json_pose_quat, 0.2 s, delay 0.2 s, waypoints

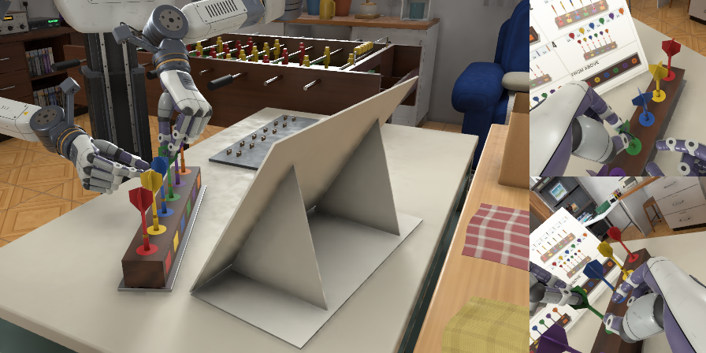R 580 -97 106, 46 84 -28, 88 -48 0, 7, tips 15 31 124, 15 63 126, 7 43 74, -10 40 66, -22 39 59. L 609 -45 143, 6 -33 -94, -92 -37 8, 0, tips 17 -36 123, 17 -51 125, 6 -45 63, -10 -43 56, -22 -42 51. Base. Camera 1421 -268 448, -82 41 -40, 45 89 0
{"right": {"position": [0.580, -0.097, 0.106], "rotation": [0.306, -0.687, -0.407, -0.518], "gripper": 0.007, "thumb": [0.015, 0.031, 0.124], "index": [0.015, 0.063, 0.126], "middle": [0.007, 0.043, 0.074], "ring": [-0.010, 0.040, 0.066], "little": [-0.022, 0.039, 0.059]}, "left": {"position": [0.609, -0.045, 0.143], "rotation": [0.126, 0.821, -0.545, 0.117], "gripper": 0.000, "thumb": [0.017, -0.036, 0.123], "index": [0.017, -0.051, 0.125], "middle": [0.006, -0.045, 0.063], "ring": [-0.010, -0.043, 0.056], "little": [-0.022, -0.042, 0.051]}, "base": [0.000, 0.000, 0.000]}

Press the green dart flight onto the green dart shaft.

{"right": {"position": [0.581, -0.097, 0.106], "rotation": [0.306, -0.688, -0.406, -0.518], "gripper": 0.009, "index": [0.016, 0.063, 0.126], "ring": [-0.010, 0.040, 0.065], "little": [-0.021, 0.039, 0.059]}, "left": {"position": [0.608, -0.044, 0.144], "rotation": [0.120, 0.822, -0.545, 0.118], "thumb": [0.020, -0.061, 0.112], "index": [0.021, -0.028, 0.115], "little": [-0.021, -0.042, 0.051]}}
